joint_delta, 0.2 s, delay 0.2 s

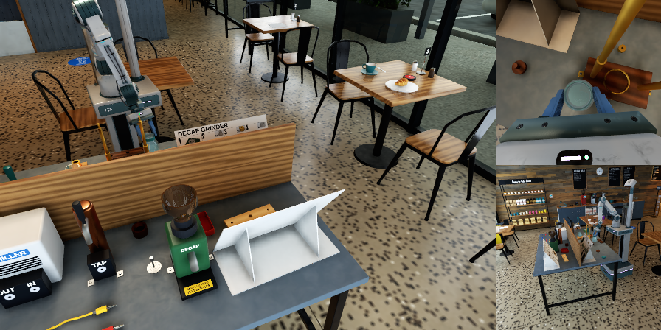R joints 15 35 22 139 16 -22 151, 490 54 162, 48 11 -87, 23 -97 0, 54. Torso joints 606. Base. Camera 1895 -177 949, -71 39 -58, 48 87 -1

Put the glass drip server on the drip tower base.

R628533496434435553485490
